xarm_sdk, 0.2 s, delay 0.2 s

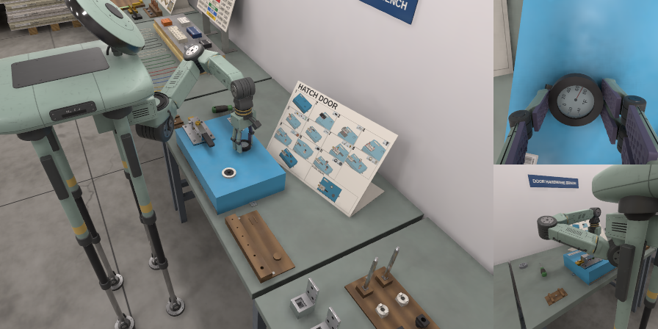R 526 -142 114, 0 -1 -100, -96 -27 0, 56. Base. Camera 18 -1183 1042, 33 67 -67, 89 -45 0
arm.set_servo_cartesian([526.0, -141.5, 113.8, -179.9, -0.6, -74.2])
arm.set_gripper_position(398)
base.move(0.0, 0.0, 0.0)

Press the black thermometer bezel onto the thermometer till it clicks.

arm.set_servo_cartesian([526.2, -141.6, 115.7, -179.9, -0.5, -74.3])
arm.set_gripper_position(329)
base.move(0.0, -0.1, 0.0)
